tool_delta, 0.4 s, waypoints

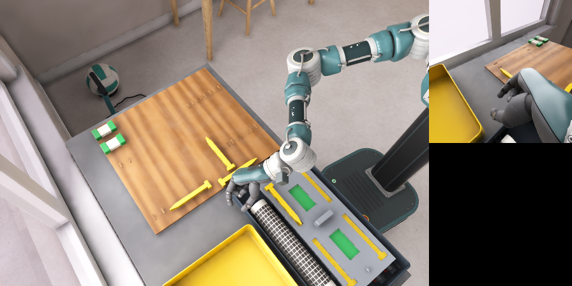R 40 888 310, -25 80 -55, -92 -2 39, 12, tips 15 28 125, 15 66 125, 6 43 74, -10 40 66, -21 39 59. Base. Camera 1005, -2 87 50, 100 3 0

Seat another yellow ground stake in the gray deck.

R465633530466500547499t500500500i500499500m500500500r500500499l500500499 B500500500
